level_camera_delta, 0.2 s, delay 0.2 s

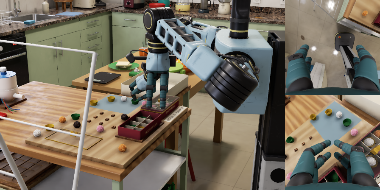R -23 594 1692, -41 74 53, 89 19 42, 6, tips 18 -11 131, 19 11 131, -19 11 131, -19 -11 131. L 46 395 1116, 0 100 0, 11 0 99, 112, tips 19 66 131, 19 -66 131, -19 -66 131, -19 66 131. Base. Camera 708, 0 33 94, 100 0 0

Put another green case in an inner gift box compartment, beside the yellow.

R468509637507486483499t500501499i500500500m500500500r500500500 L500500500500500500500 B500500500
